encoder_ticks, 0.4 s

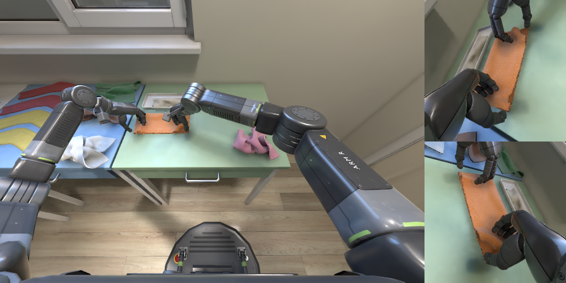R joints 82 1 -87 65 62 -53 24, 572 140 787, -2 -1 -100, 71 71 -3, 45, tips 15 17 124, 21 77 125, 4 77 125, -13 77 122, -28 79 110. L joints 49 47 -29 79 75 -74 -35, 568 339 788, -3 3 -100, -71 71 4, 45, tips 15 -17 125, 21 -77 126, 4 -78 126, -13 -78 122, -27 -80 110. Torso joints 216. Base. Head 0 48. Camera 130 3 1291, 58 0 -82, 0 -100 0
2984,2056,1059,2784,2758,1446,2324,45,15,17,124,21,77,125,4,77,125,-13,77,122,-28,79,110,2609,2582,1718,2943,2896,1206,1651,45,15,-17,125,21,-77,126,4,-78,126,-13,-78,122,-27,-80,110,216,0,0,2048,2049,2594

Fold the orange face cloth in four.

2970,2071,1056,2811,2706,1489,2357,36,15,23,124,21,73,125,4,74,125,-13,71,122,-27,74,109,2609,2582,1718,2943,2896,1206,1651,46,15,-17,125,21,-77,126,4,-78,126,-13,-78,122,-27,-80,110,216,0,0,2048,2050,2594
